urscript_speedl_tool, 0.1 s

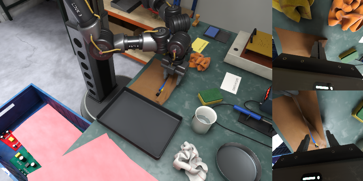R 168 677 593, 2 100 2, 82 0 -57, 56. L 212 678 709, 13 99 -9, 81 -16 -56, 2. Base. Camera 741, 0 79 61, 100 0 0

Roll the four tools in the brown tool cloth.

speedl(in_tool([0.034, -0.009, 0.022, 0.00, 0.00, 0.00]), a=5) # right
rq_move(125) # right
speedl(in_tool([-0.002, 0.008, -0.010, 0.05, -0.01, 0.00]), a=5) # left
rq_move(248) # left
set_base([0.000, 0.000, 0.00])
